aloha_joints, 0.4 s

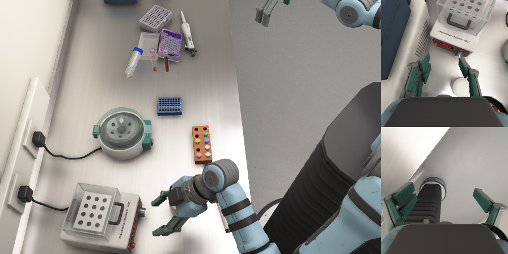R joints 69 0 46 0 -115 0, 551 -211 227, 0 0 -100, 0 -100 0, 120. L joints -3 46 118 11 -96 71, 362 482 125, 34 52 -78, 84 -54 0, 65. Torso joints 490. Camera 126 618 975, 36 -38 -85, -72 -69 0
[-0.044, 0.810, 2.059, 0.197, -1.669, 1.235, 0.54, 1.211, -0.001, 0.799, -0.001, -2.011, 0.000, 1.00, 0.490]

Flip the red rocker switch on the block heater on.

[0.053, 0.741, 2.138, 0.164, -1.834, 1.168, 1.00, 1.209, -0.002, 0.804, -0.001, -2.013, 0.001, 1.00, 0.490]
